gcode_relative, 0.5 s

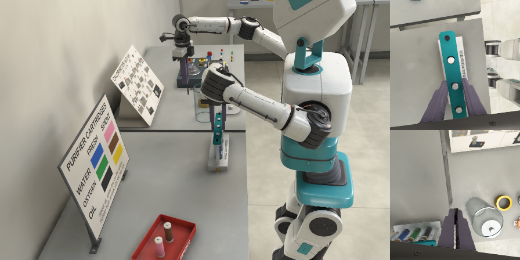R 570 -239 254, 0 0 -100, -12 -99 0, 4. L 393 -61 142, 0 0 -100, -99 -13 0, 32. Base. Camera 136 1225 995, 22 -80 -55, -97 -23 -6

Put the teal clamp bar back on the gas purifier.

T1 G91 G1 X0.0 Y0.0 Z0.0 A0.0 B0.0 C0.0 S0.0
T2 G91 G1 X0.2 Y-0.2 Z-3.0 A0.0 B0.0 C0.0 S45.8
